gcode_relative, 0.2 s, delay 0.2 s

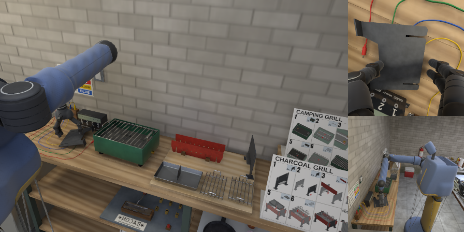R 711 44 50, 1 -15 -99, -14 98 -15, 113, tips 0 -69 177, 15 67 178, -15 67 178. Base. Camera -522 -771 932, 87 10 -48, 15 -99 5

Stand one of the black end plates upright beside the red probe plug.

G91 G1 X-0.4 Y-2.7 Z-4.2
